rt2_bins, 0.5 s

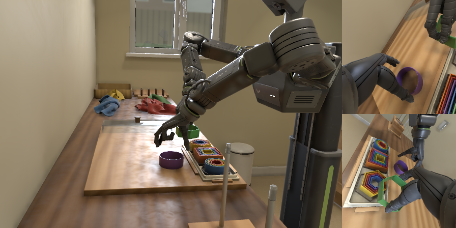R 421 -1 101, 1 -1 -100, 48 88 -1, 76, tips 13 -4 105, 20 85 106, 5 84 105, -9 35 47, -18 35 43. L 500 145 82, 0 0 -100, -88 48 0, 81, tips 12 10 103, 20 -89 104, 5 -89 105, -8 -34 55, -18 -33 50. Base. Camera 653 1009 388, -16 -96 -22, -99 15 4

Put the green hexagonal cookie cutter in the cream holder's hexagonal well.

0 108 144 123 128 128 127 60 128 128 128 128 128 128 128 128 128 128 128 128 128 128 128 128 129 128 128 129 128 0 128 128 128 128 128 128 128 128 128 128 128 128 128 128 128 128 128 128
